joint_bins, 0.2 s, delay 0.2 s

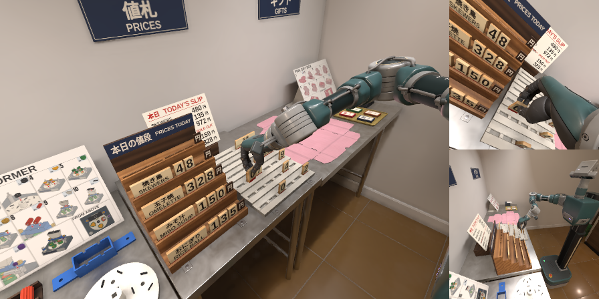R joints 86 44 -97 125 38 -80 88, 514 -63 120, 11 0 -99, 99 0 11, 3, tips 15 37 124, 25 55 126, 6 56 125, -10 41 57, -21 39 52. Torso joints 692. Base. Camera 152 292 519, 68 -49 -54, -63 -77 -9

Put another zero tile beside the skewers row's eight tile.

134 107 136 100 143 127 116 0 128 128 128 128 128 128 128 128 128 127 129 127 128 128 128 128 128 128 128
